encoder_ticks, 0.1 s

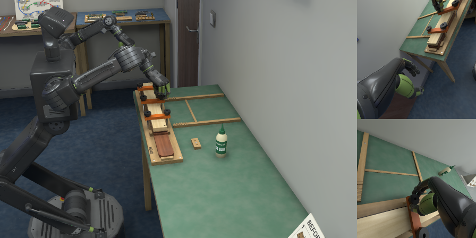R joints 117 5 -112 93 84 -90 122, 493 -4 102, 0 0 -100, 79 -61 0, 26, tips 15 25 125, 25 66 126, 7 65 126, -10 40 66, -21 39 60. L joints 144 98 -118 107 105 -82 -22, 369 437 151, 0 0 -100, -82 58 0, 37, tips 15 -21 124, 23 -73 125, 6 -73 125, -10 -40 66, -22 -39 60. Torso joints 338. Base. Camera 234 -1685 916, 17 86 -48, 98 -20 0
3376,2099,776,3104,3008,1026,3434,26,15,25,125,25,66,126,7,65,126,-10,40,66,-21,39,60,3689,3166,702,3266,3244,1110,1798,37,15,-21,124,23,-73,125,6,-73,125,-10,-40,66,-22,-39,60,338,0,0,2048

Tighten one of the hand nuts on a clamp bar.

3375,2100,776,3104,3008,1026,3434,10,17,49,116,23,59,123,6,59,121,-10,40,64,-21,39,57,3689,3166,702,3266,3244,1110,1798,37,15,-21,124,23,-73,125,6,-73,125,-10,-40,66,-21,-39,60,338,0,0,2048
